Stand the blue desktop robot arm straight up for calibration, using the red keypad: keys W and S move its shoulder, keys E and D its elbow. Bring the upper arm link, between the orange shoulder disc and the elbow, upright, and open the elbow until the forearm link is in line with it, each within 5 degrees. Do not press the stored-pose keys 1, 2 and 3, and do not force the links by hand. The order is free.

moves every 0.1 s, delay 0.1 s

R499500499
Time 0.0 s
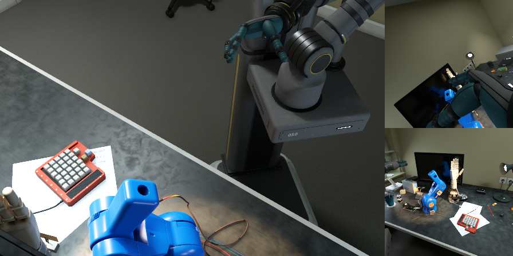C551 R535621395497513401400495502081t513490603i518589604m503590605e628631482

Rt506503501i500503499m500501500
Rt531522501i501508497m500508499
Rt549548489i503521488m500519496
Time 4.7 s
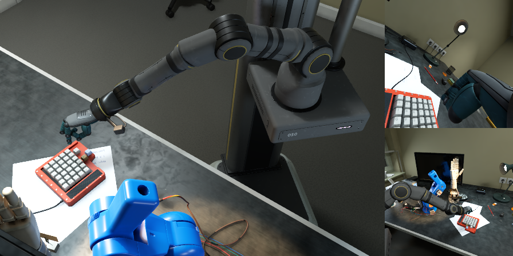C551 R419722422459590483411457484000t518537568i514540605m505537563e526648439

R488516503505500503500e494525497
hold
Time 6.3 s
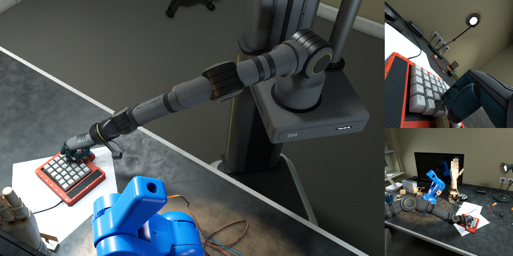C551 R415744422456589490413455481000t518537568i514541605m505537563e524672431

hold
hold
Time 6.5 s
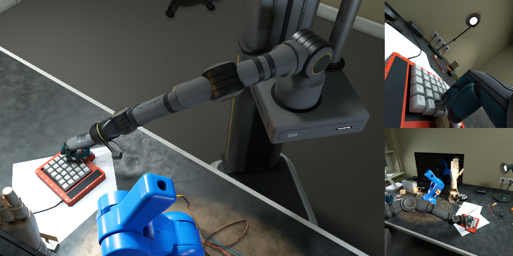C551 R415744422456589490413455481000t518537568i514540605m505537563e524672431

hold
hold
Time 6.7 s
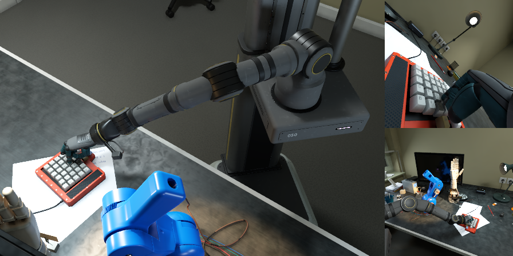C551 R415744422456589490413455481000t518537568i514540605m505537563e524672431

hold
hold
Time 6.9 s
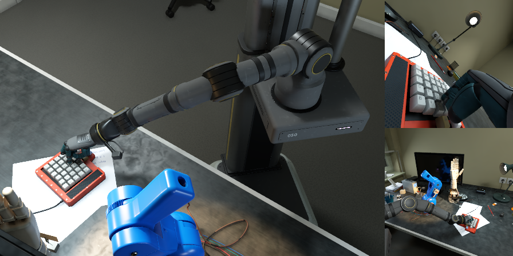C551 R415744422456589490413455481000t518537568i514540605m505537563e524672431

hold
hold
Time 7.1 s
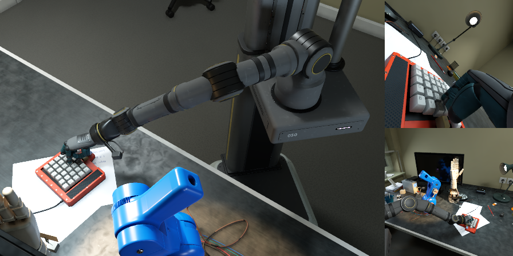C551 R415744422456589490413455481000t518537568i514540605m505537563e524672431

hold
hold
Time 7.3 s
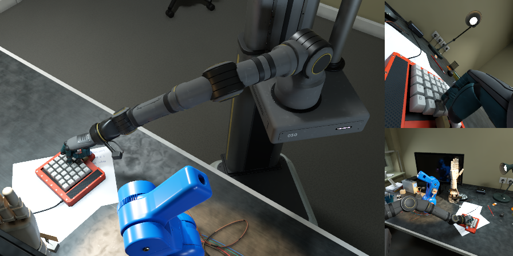C551 R415744422456589490413455481000t518537568i514540605m505537563e524672431

hold
hold
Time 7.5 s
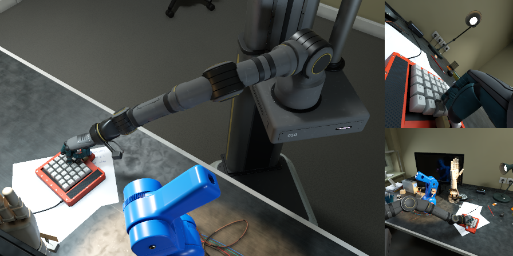C551 R415744422456589490413455481000t518537568i514540605m505537563e524672431

hold
hold
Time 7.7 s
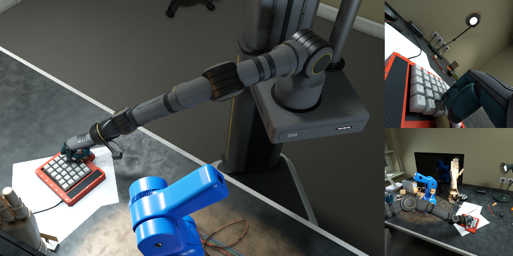C551 R415744422456589490413455481000t518537568i514540605m505537563e524672431

hold
R500495500
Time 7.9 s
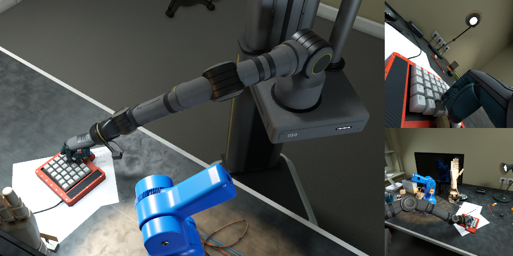C551 R415744422456589490413455481000t518537568i514540605m505537563e524672431

R500491500
R500487499
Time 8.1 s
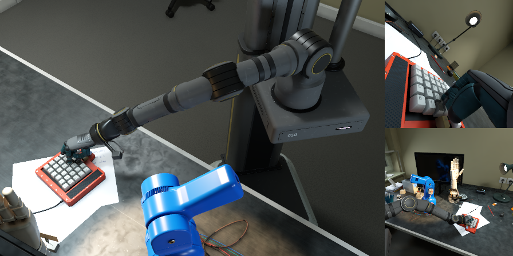C551 R415744422456589490413455481000t518537568i514540605m505537563e524672431

R501488497
R502490487
